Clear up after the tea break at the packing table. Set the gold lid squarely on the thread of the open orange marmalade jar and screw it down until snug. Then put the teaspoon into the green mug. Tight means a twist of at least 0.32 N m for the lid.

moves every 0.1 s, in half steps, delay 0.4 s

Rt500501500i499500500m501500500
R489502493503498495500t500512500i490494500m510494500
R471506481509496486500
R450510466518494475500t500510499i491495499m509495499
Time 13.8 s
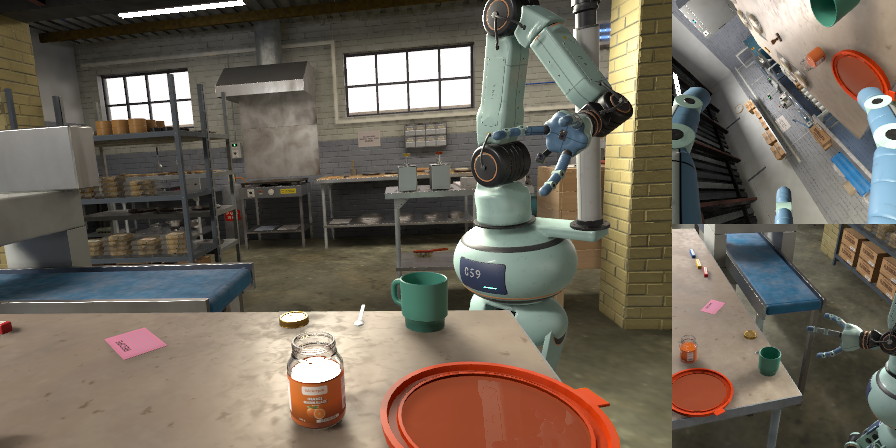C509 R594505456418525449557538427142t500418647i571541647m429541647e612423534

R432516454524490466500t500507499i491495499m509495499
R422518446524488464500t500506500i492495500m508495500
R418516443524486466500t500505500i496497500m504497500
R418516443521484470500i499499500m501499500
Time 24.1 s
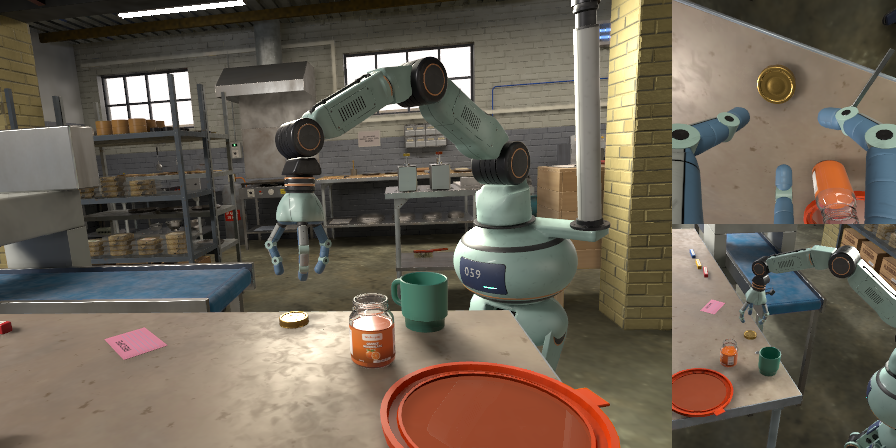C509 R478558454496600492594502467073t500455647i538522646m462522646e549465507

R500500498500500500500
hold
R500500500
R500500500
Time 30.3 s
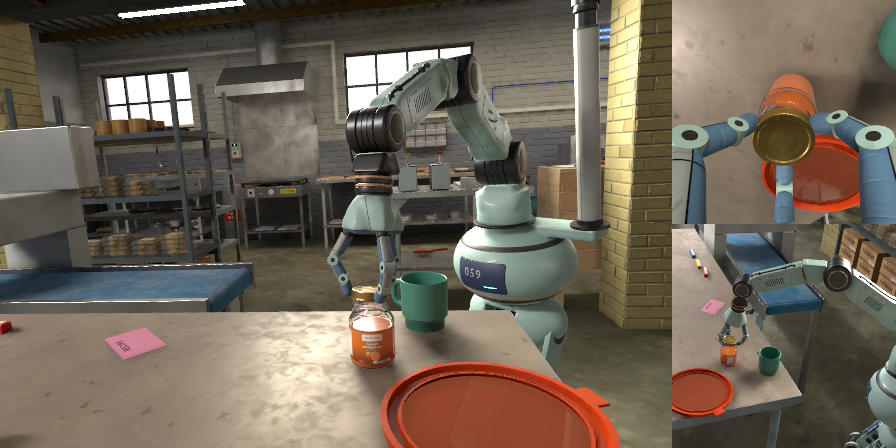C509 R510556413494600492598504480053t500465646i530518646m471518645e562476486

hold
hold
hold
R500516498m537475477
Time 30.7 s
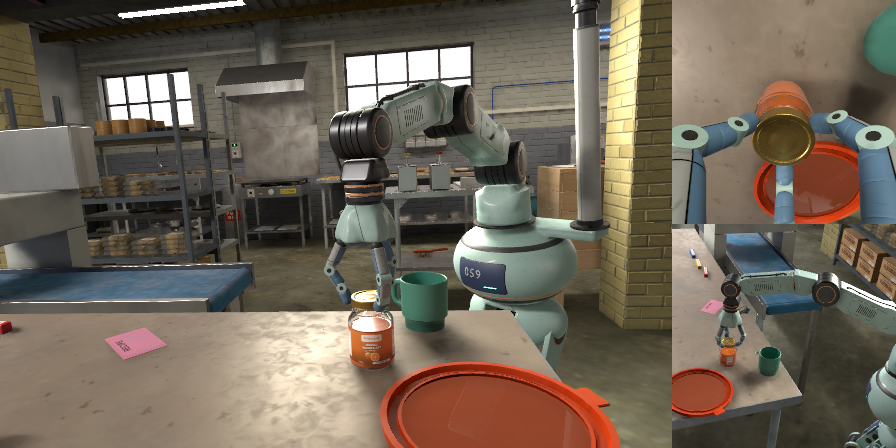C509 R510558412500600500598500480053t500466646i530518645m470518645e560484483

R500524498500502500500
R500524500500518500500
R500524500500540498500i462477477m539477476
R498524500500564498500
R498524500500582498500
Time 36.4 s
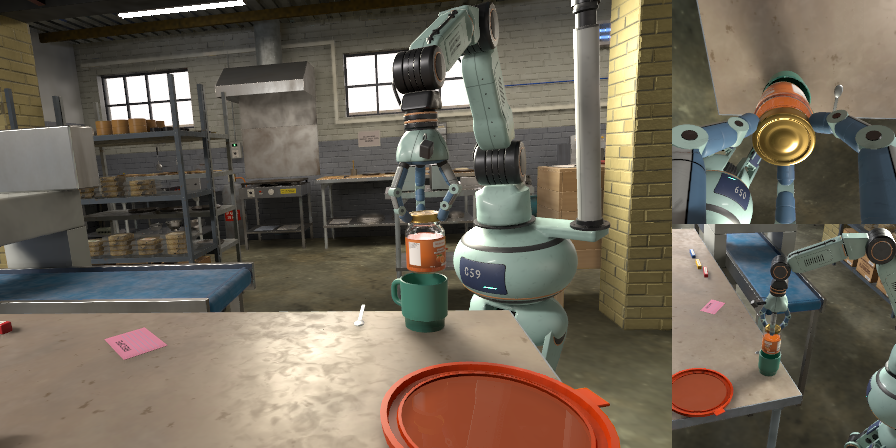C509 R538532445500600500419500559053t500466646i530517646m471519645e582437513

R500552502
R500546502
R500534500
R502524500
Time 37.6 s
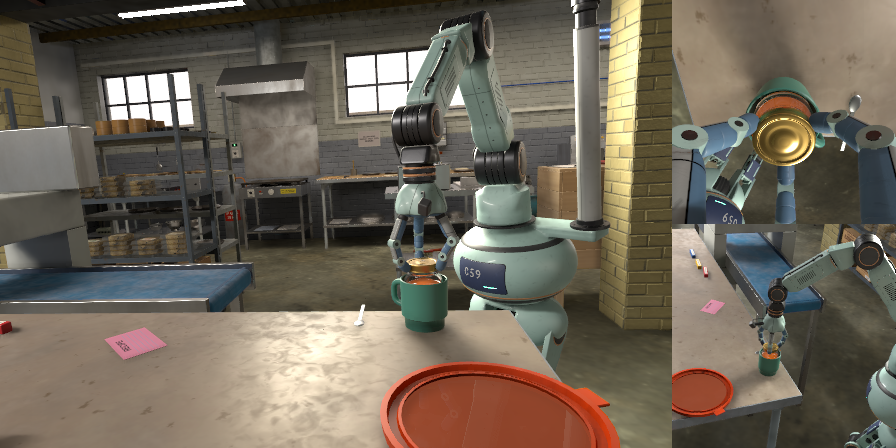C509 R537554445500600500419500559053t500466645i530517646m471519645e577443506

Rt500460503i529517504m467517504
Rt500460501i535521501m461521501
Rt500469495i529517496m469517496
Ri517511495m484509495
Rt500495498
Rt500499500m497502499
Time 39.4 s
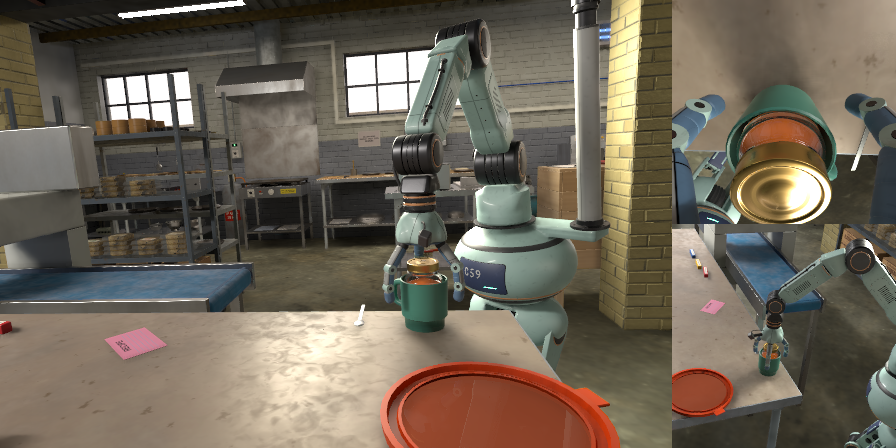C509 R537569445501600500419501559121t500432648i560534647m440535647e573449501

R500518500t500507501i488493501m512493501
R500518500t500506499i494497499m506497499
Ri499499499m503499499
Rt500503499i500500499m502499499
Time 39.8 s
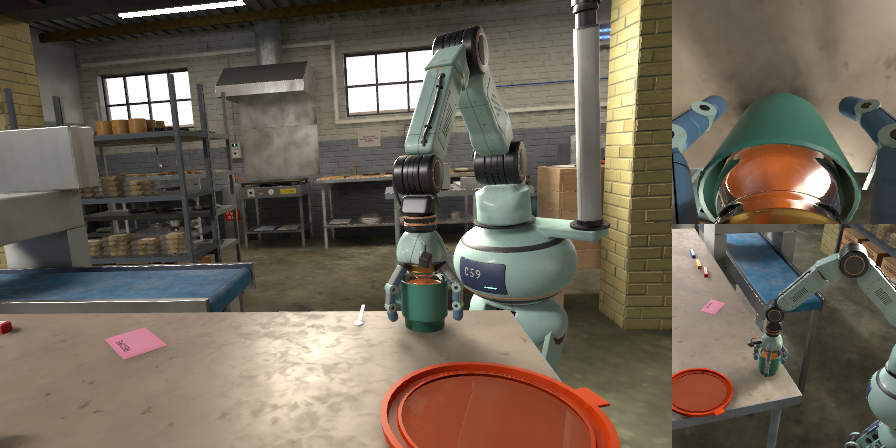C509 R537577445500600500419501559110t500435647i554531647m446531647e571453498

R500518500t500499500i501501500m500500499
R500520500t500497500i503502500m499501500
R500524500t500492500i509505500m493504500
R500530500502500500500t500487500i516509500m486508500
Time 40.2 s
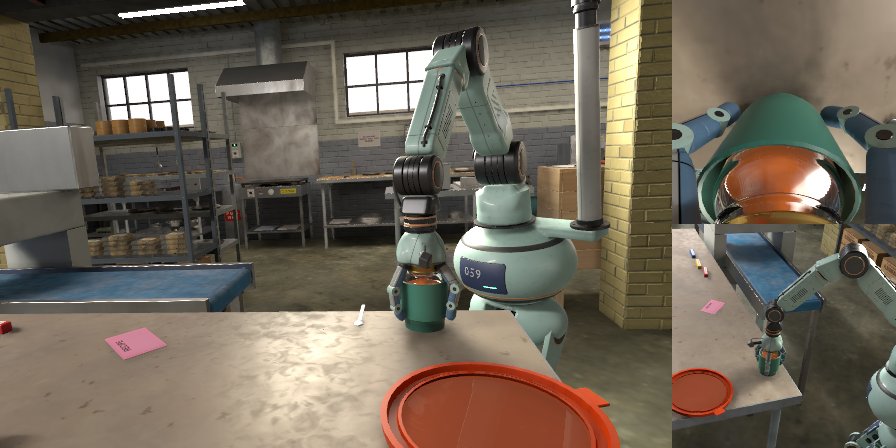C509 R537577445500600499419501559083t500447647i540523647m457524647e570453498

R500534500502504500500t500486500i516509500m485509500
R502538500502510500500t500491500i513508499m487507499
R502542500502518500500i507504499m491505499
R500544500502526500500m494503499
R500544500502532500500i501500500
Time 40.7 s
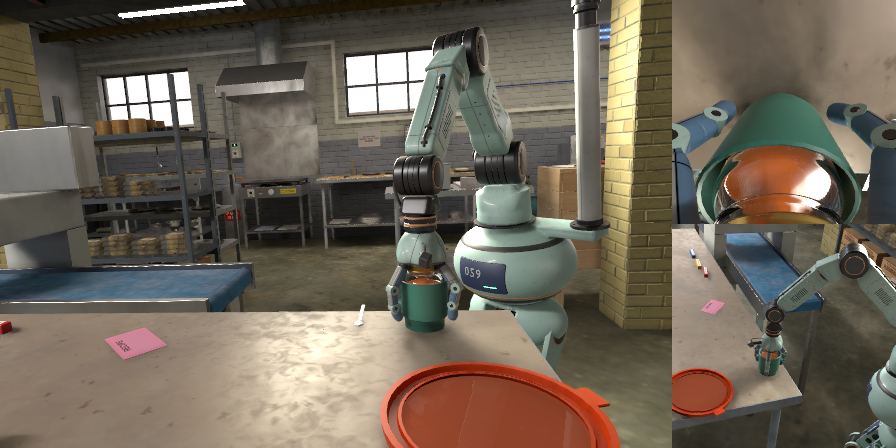C509 R537577445500600499419500559106t500437647i552530647m448530647e570453497

R500544500502536498500i499499500m499501499
R500544500502538498500
R500544500502538500500t500501500m501500501
R500542498504536501500t500506500i493496501m508495502
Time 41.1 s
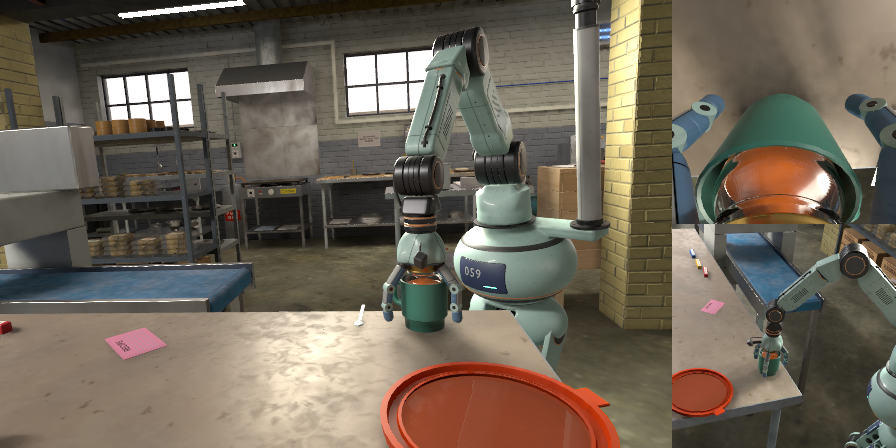C509 R537577445500600499429500570126t500431647i561535647m437536646e570453497

R500542498506532499500t500511501i487493502m514492503
R500542500506528499500t500513501i484491502m518490502
R500542500506520501500t500506500i491495501m509495501
Rt500503500i497498500
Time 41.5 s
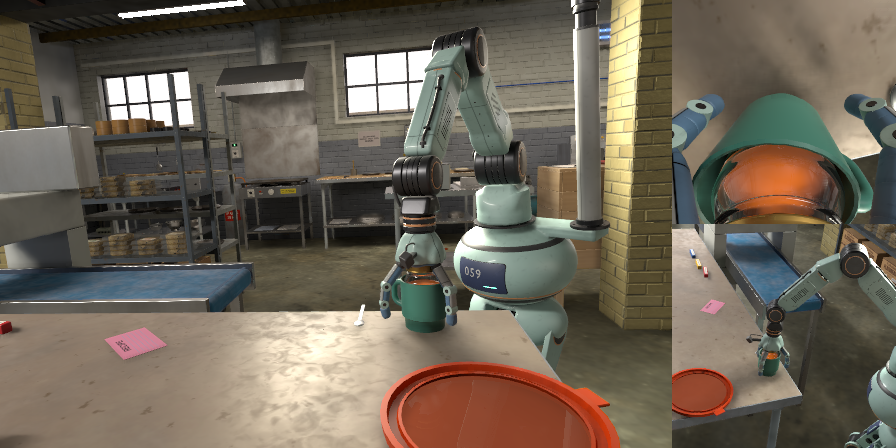C509 R537577445500600498446502584125t500431647i560535647m437537646e570453498

Rt500501499i501500499m499500499
Ri501501499
Rt500502500
R502532500t500502500i500500499m500500499
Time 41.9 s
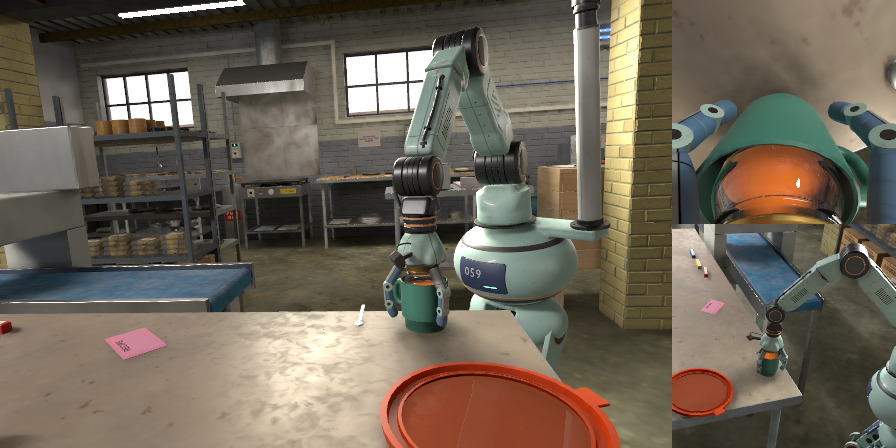C509 R537577445500600498462502592094t500443648i546527648m452528649e570453498

R502516500
R500490500504492501500
R500458500504472501500i501501500m499501500
R500428500502450500500
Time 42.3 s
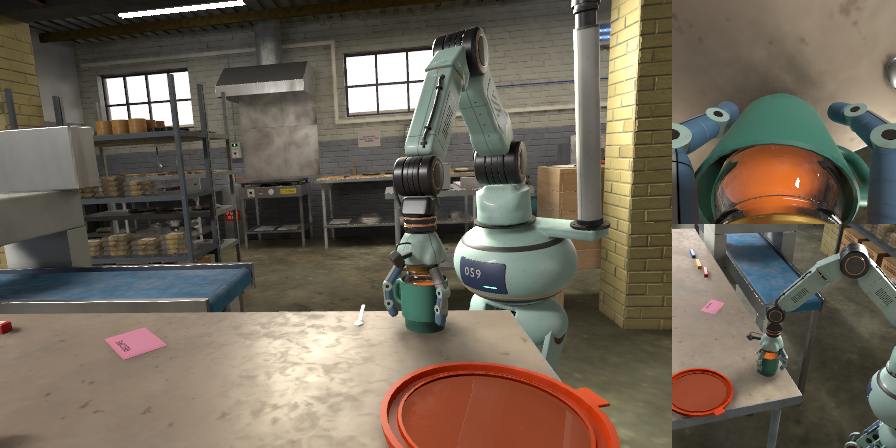C509 R537577445500600498463502593094t500445647i547527648m452528648e570453498

R502418500500432502500t500494500i506503500m496502500
R500428500500432500500t500484500i513507500m489506500
R500446500502446500500t500484499
R500468500502466500500t500491499
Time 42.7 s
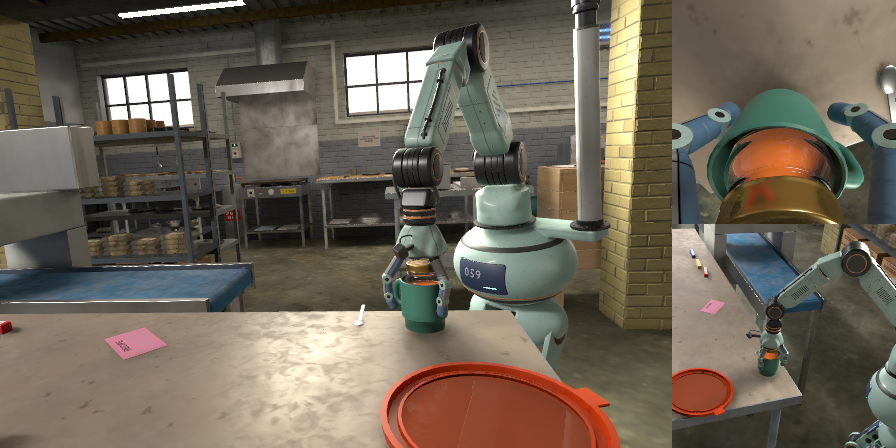C509 R537571445500600500450500586093t500446647i547527647m452528647e572451499

R500486500m497502499
Rt500501500
R500502500500500500500
hold
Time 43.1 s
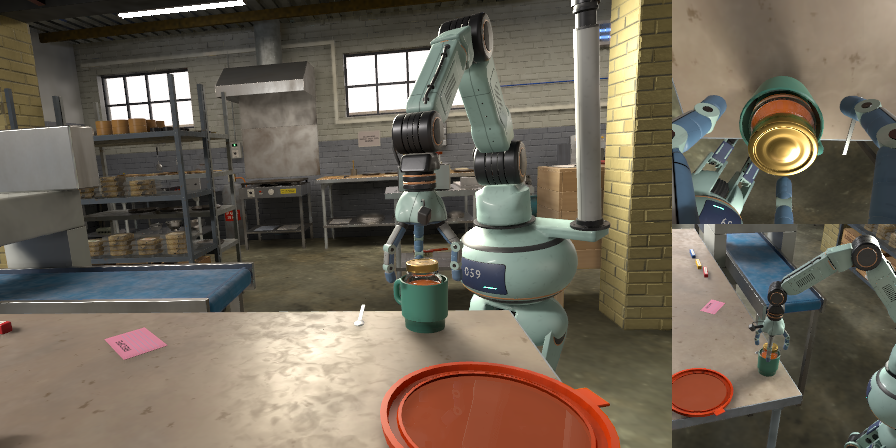C509 R537557445500600500417500556119t500431647i558533647m442533647e576444505

hold
hold
hold
R500504500
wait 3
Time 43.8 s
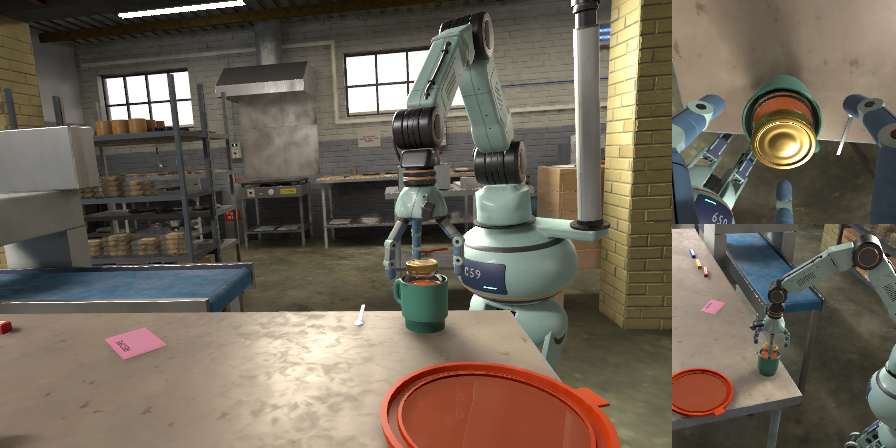C509 R537556445500600500415500553122t500431646i560534647m440534647e576443505

Rt500506500i497498499m504497500
hold
Ri496498500m505497500
Ri495497500m505498500
Rt500501500i495497500m505498500
Rt500497500i496498500m505497500
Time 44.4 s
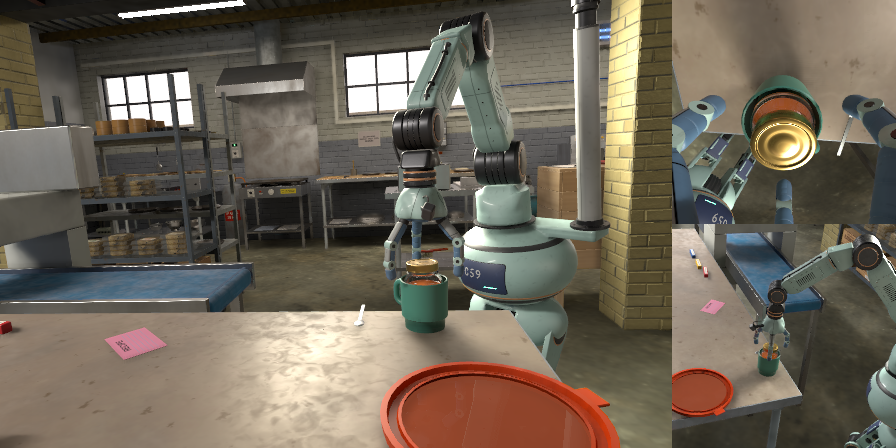C509 R537556445500600500416500554117t500434647i558533647m442533647e576444505

Rt500496500i495497500m505497500
Ri495497500m505497500
Ri495497500m505497500
Ri495497500m505497500
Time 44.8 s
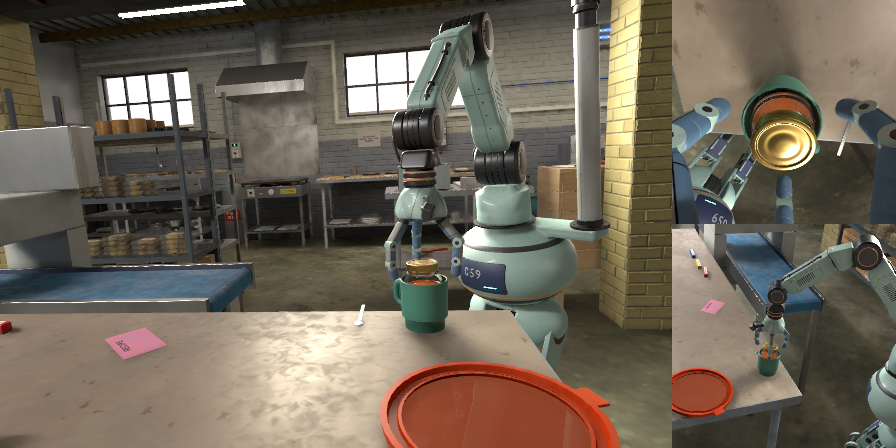C509 R537556445500600500416500554107t500437646i553530646m448530646e576444505

Ri495497500m505497500
Ri495498500m505497500
Ri495498500m504497500
Ri495497500m504497500
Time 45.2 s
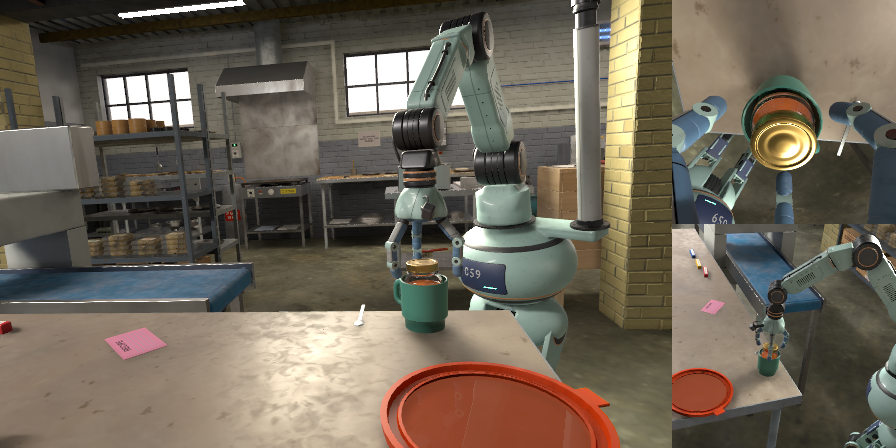C509 R537556445500600500416500554101t500433647i547527646m453527646e576444505

Ri496497500m504498499
Ri496497498m504498498
Ri496497497m504498497
Ri495497494m505497494
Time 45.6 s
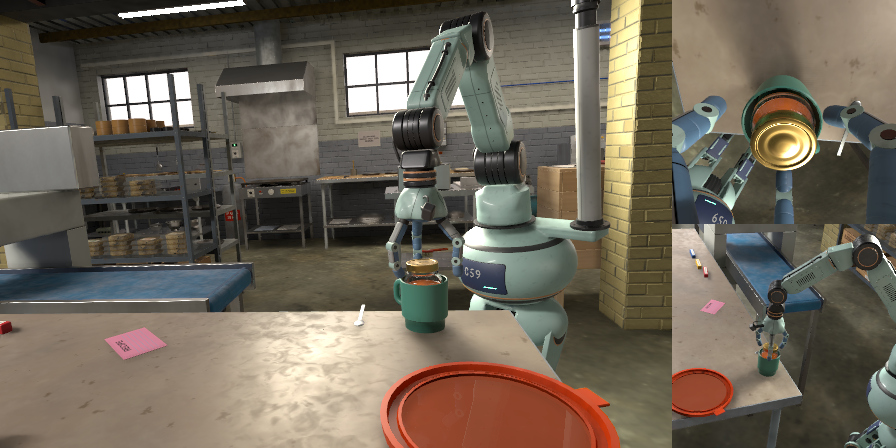C509 R537556445500600500416500554093t500433646i542524646m459524646e576444505

Ri496498494m505497494
Ri496498494m504498494
Ri496498494m504498494
Ri496498494m501500499
Rt500513500i496498500m504498500
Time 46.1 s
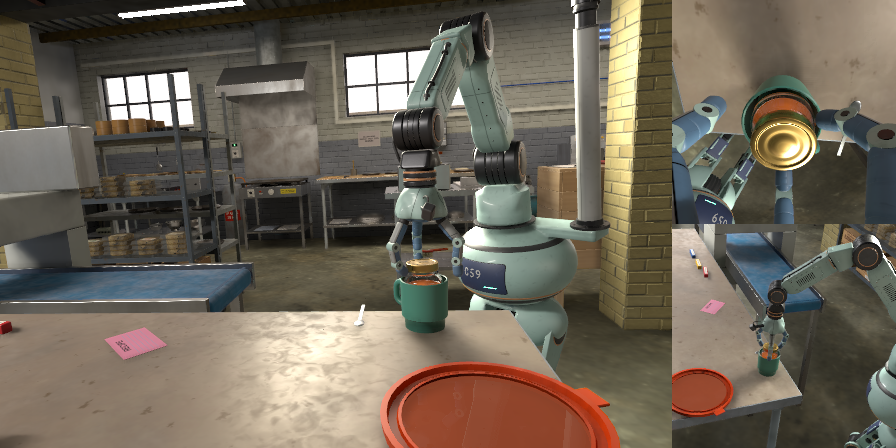C509 R537556445500600500416500554083t500433646i535520643m465520643e576444505

Rt500525499i486492497m515492496
Rt500536496i475486490m526485487
Rt500536492i468483481m532482479
Rt500525493m531486480
Ri470487482
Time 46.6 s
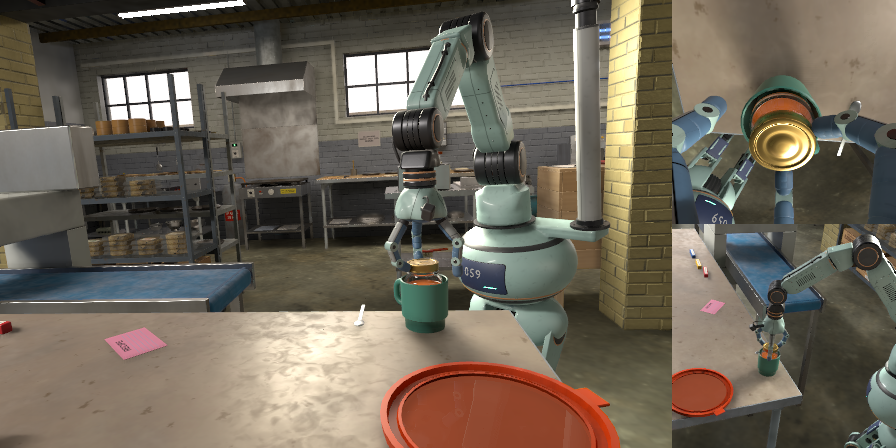C509 R537556445500600500416500554075t500436647i531518636m468518638e576444505

hold
Rm531487481
Rt500523493
R500498500
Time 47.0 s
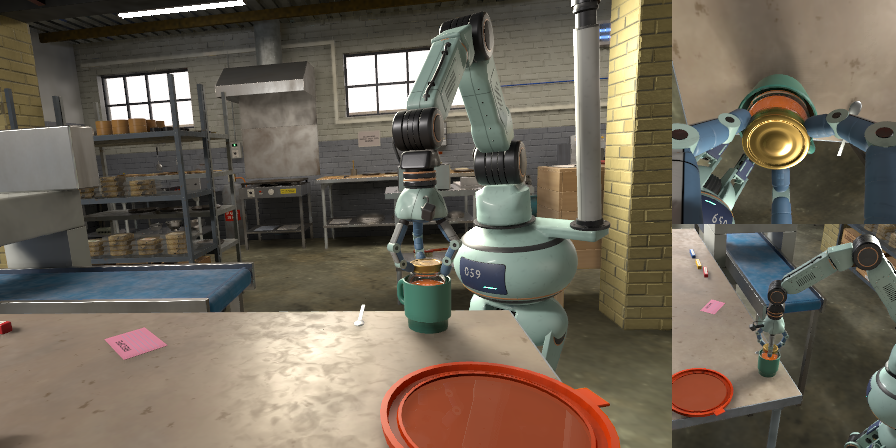C509 R537556445500600500416500554054t500457646i528512636m471513637e576444505

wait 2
R500490500
R500478500
R500468500
R500464500
R500468500
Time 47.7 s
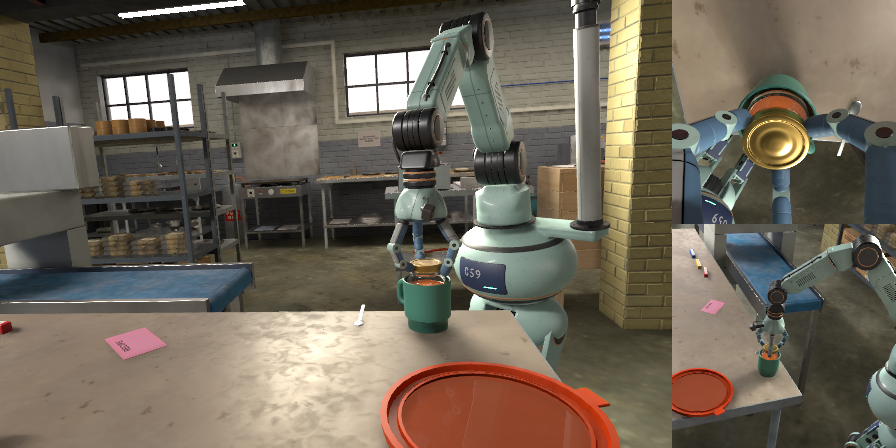C509 R537556445500600500416500554054t500457646i528512636m471513637e576444505

hold
hold
Ri470489482
hold
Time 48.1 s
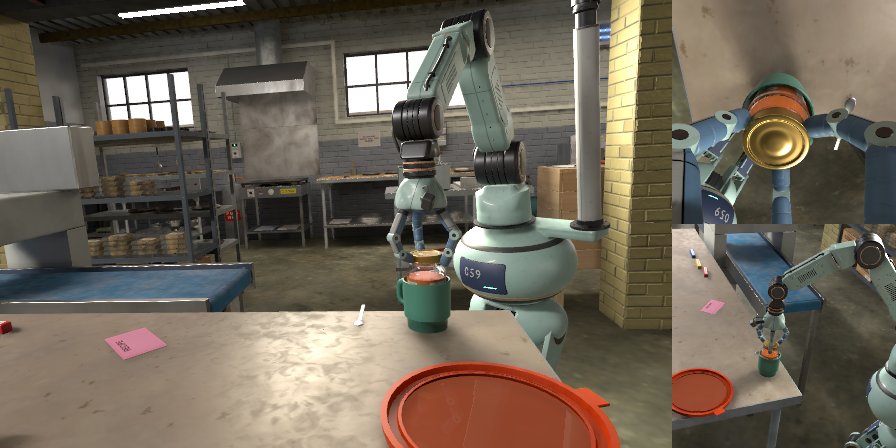C509 R537551445500600500416500554054t500457646i528512636m471513637e578442507

R502488502
R502470502
R498446498
R494424490
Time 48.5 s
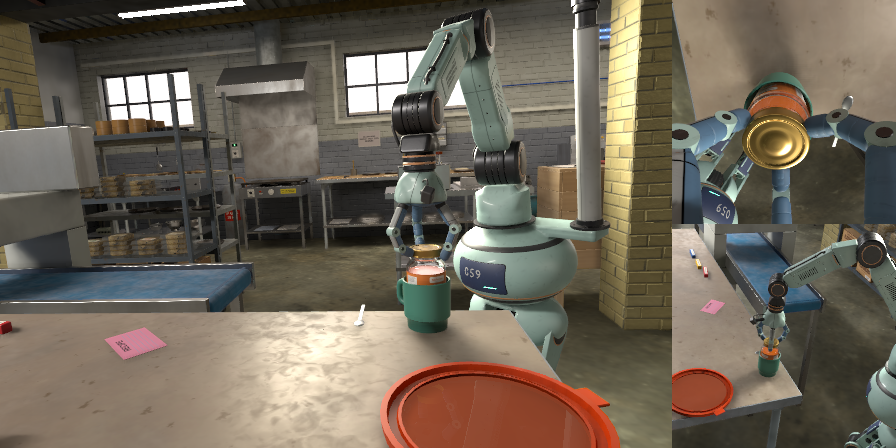C509 R537549445500600500416500554054t500457646i528512636m471513637e578441508

R479428473500508498500
R460450448500520498500
R446478431500528500500
R442496421500530500500
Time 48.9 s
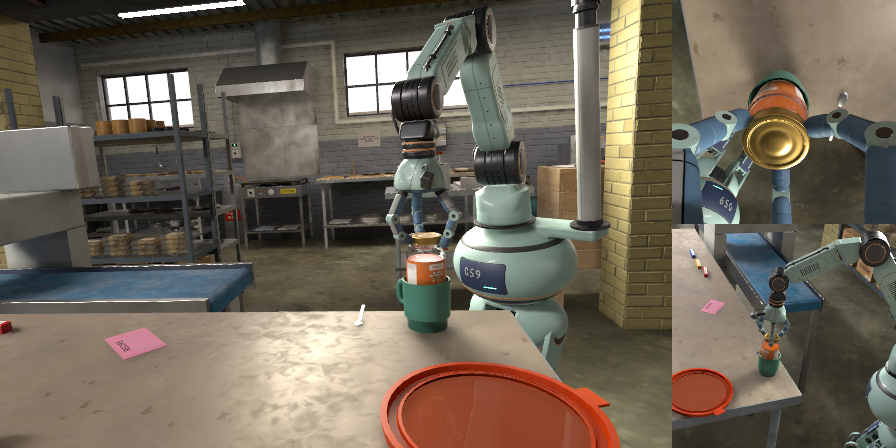C509 R536541445499600500416500554054t500457646i528512636m471513637e579439510

R445516424500532500500
R448534429498532500500
R454552439498530502500
R462568451498530502500
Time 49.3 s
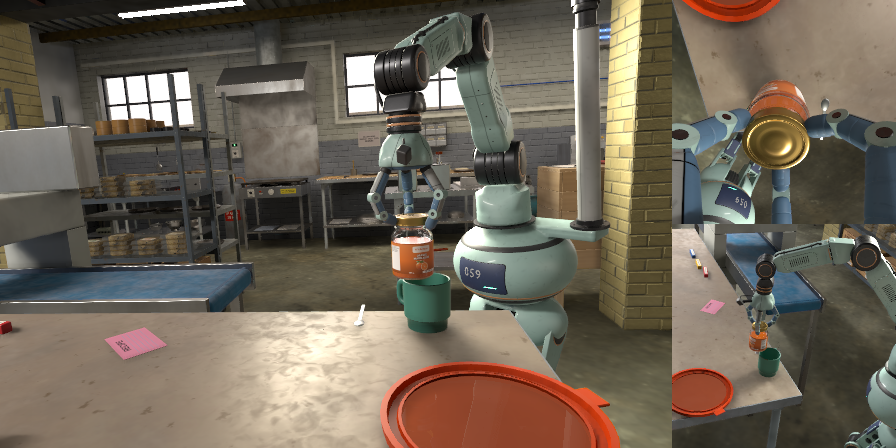C509 R527533433500600500425500566054t500457646i528512636m471513637e576445504

R470576461500530502500
R478576470500528502500i469489483m531488482
R486564479498520502500
R492544488
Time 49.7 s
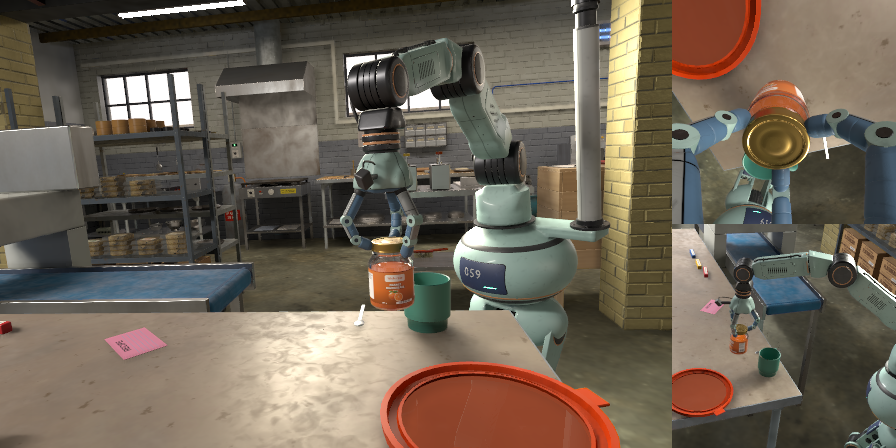C509 R516544418501600500445500583054t500457646i528512636m471513637e565468488

R495528495
R498520498
R500514500
hold
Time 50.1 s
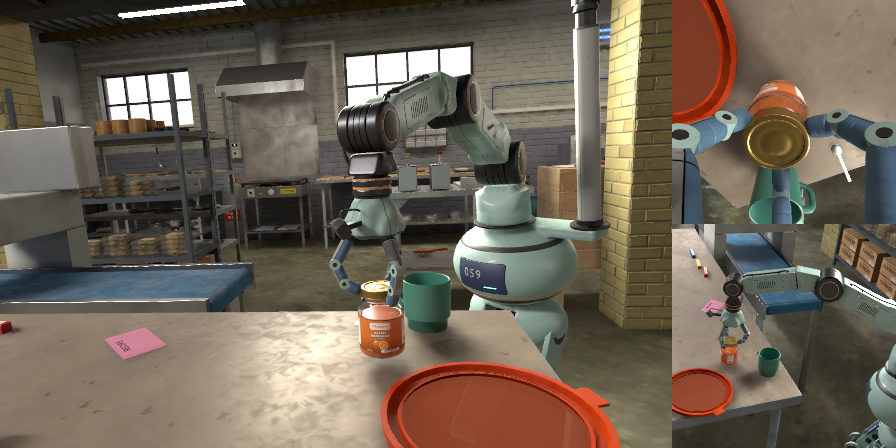C509 R513558413500600500458500591054t500457646i528512636m471513637e562480483

hold
R500506500t500512497i483494493m517493493
Rt500499500i499500500m501500500
Ri500500501m500500501
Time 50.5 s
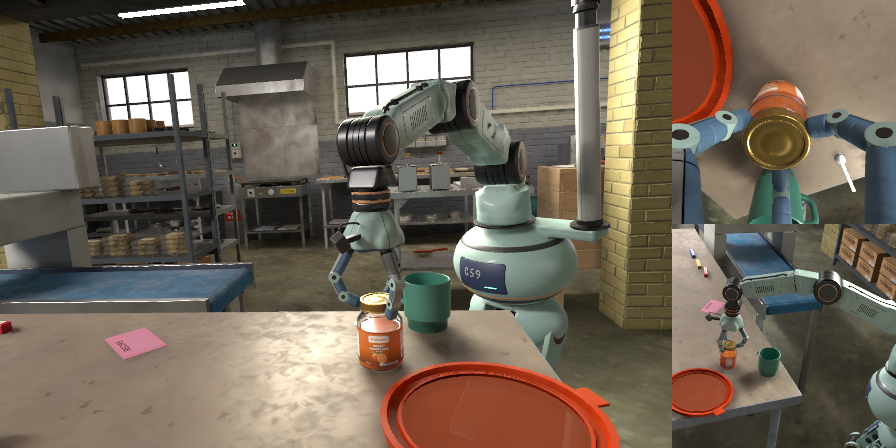C509 R512561413500600500458500591054t500457646i528512636m471513637e561482483

hold
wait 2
Rt500502500i498499500
R499500496t500499501i500500504m500500504
R498500489498500502500
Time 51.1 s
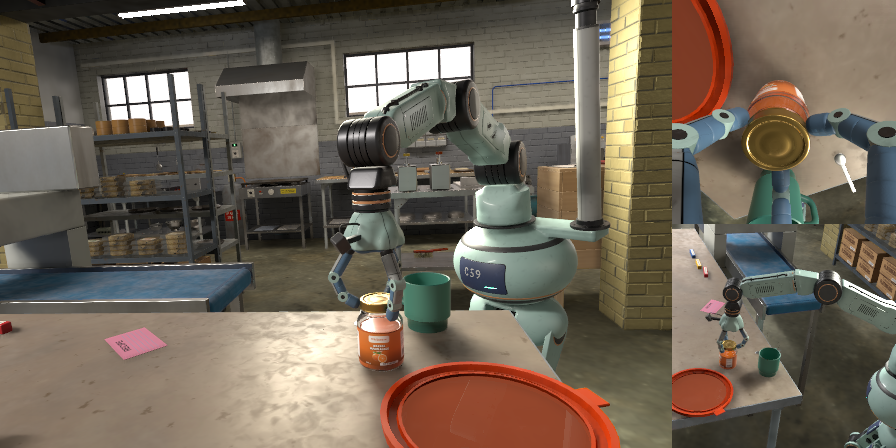C509 R512562413500600500458500591058t500455646i530513637m469514638e561482483

R497502485492500507500i499500504m501500504
R495500485485500511500t500501500i499500501
R493498484481500512500t500503499i499500499m501500499
R491498484481500512500t500504499
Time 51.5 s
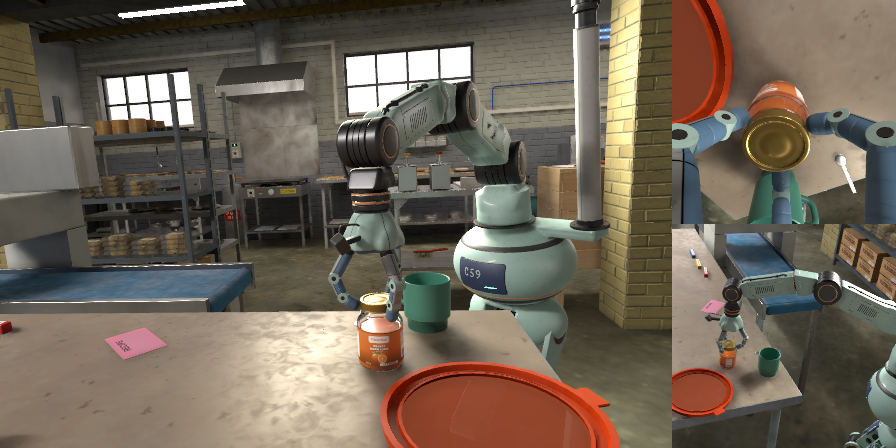C509 R512562412499600499458500591060t500455647i531513641m468514641e561483482

R491500484481502512500i500500499
R491500484480502514500
R491500486483500513500t500502499
R492500488488500510500t500503498m501499499
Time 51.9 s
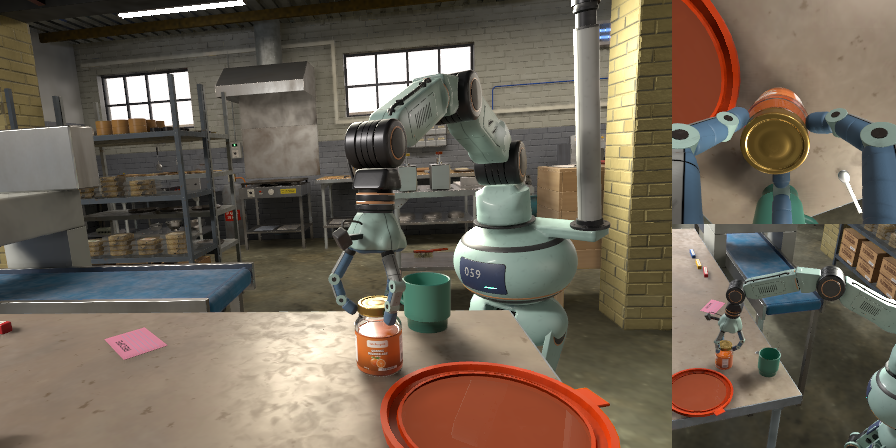C509 R511562408492599489457507590058t500455647i530513641m469514642e563477484

R493502492490500506500i499499499m502498499
Rt500502499
Rt500502500i498499499
Rt500502501
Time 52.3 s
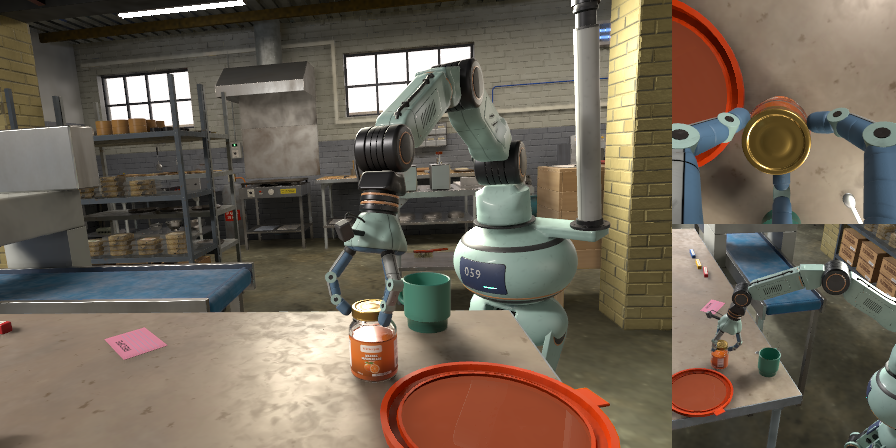C509 R509562404483596476457515589060t500456646i531514641m468515641e564471487

Rt500502501m503497500
R500500500500500502500t500502501
Rt500502501i497499499
Rt500502501m503498500
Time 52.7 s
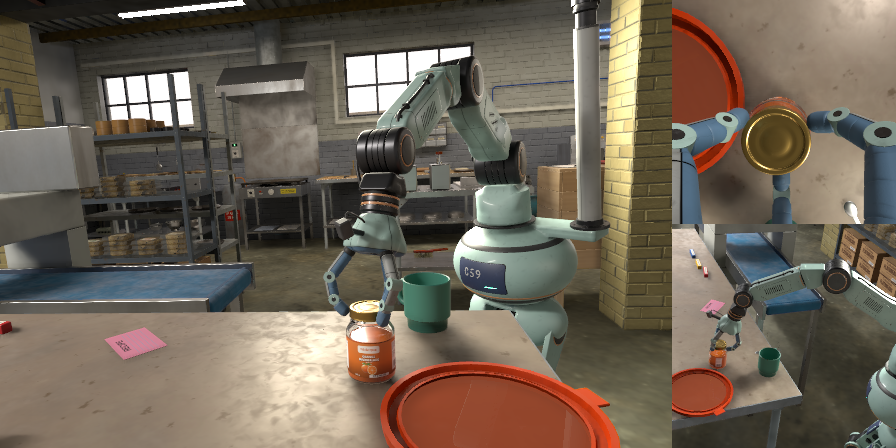C509 R508562404482595473456516589060t500455646i531514641m468515640e565470487

Rm503498500
Rt500502500
Rm503498500
Rt500502500i497499499
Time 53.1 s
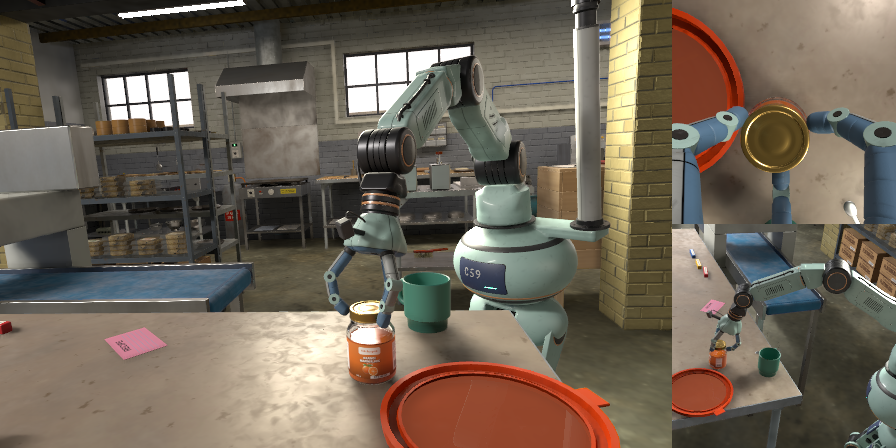C509 R508562404481595474456516589060t500454648i531514640m469514641e565469487

Rt500501500m503498500
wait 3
Ri497499500
Rm502499499
Ri498499500
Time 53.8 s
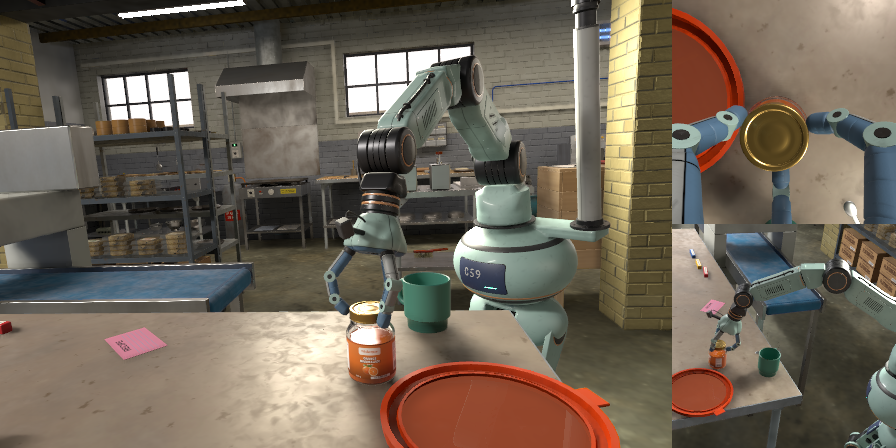C509 R508562404481595473456516589060t500453648i530514640m470514641e565469487

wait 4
Rm502499499
hold
Rm501500499
hold
Ri499499500m501500500
hold
hold
Ri499499499m500499500
hold
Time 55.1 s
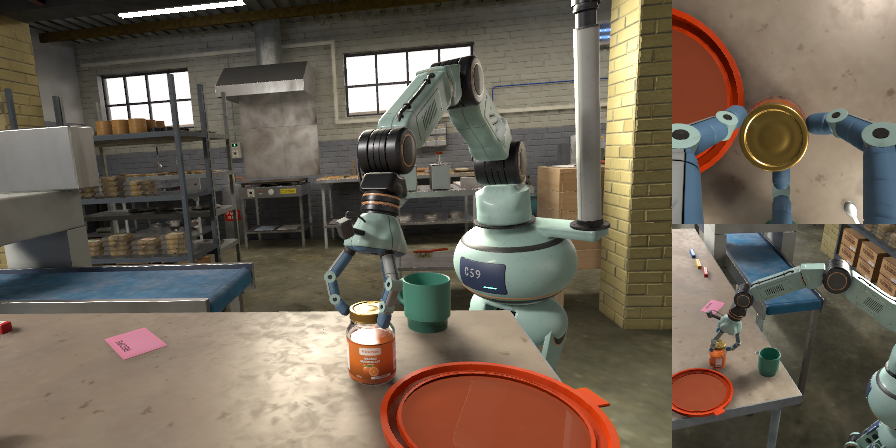C509 R508562404481595473456516588059t500452648i530514641m470514640e565469487

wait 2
Rm500500501
Rm499500501
hold
Ri500498500
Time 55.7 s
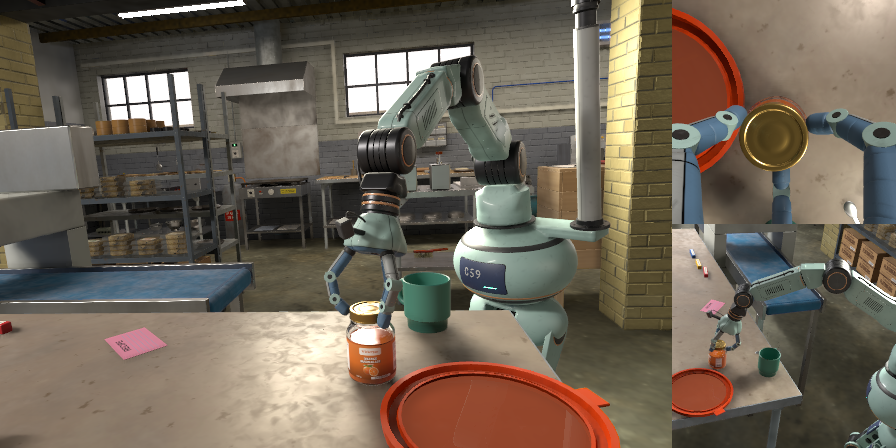C509 R508562404481595473456516588059t500452648i530514640m470514640e565469487

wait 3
Ri499499500
hold
Rm501500499
hold
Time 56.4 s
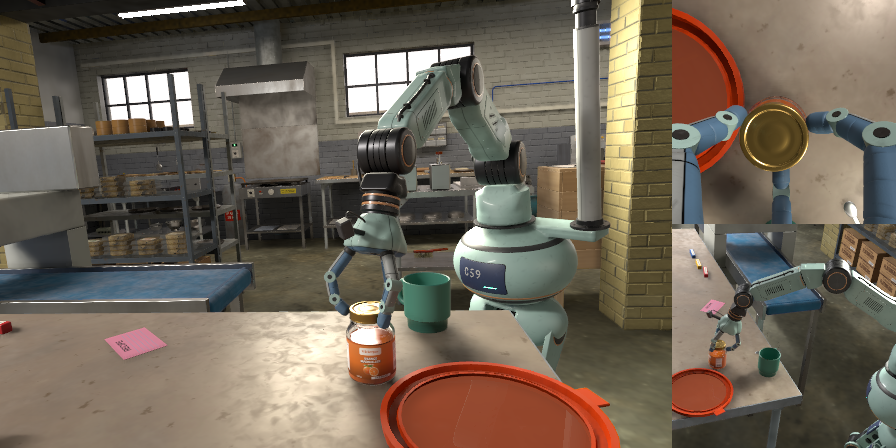C509 R508562404481595473456516589060t500453648i530513640m469514641e565469487

hold
hold
hold
Rm500499500
Ri498499499
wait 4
